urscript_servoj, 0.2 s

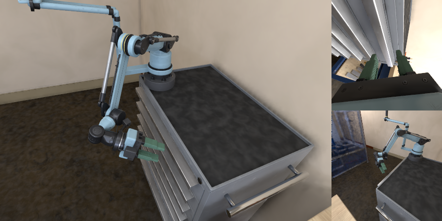R joints 48 75 151 68 112 -16, 394 -165 92, 40 85 -34, 3 36 93, 46. Camera 765 -334 630, -68 34 -65, 40 91 6
servoj([0.8436, 1.3066, 2.6269, 1.1929, 1.9491, -0.2730])
rq_move(129)

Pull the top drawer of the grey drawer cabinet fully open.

servoj([0.8559, 1.3860, 2.7034, 1.2241, 1.9486, -0.2824])
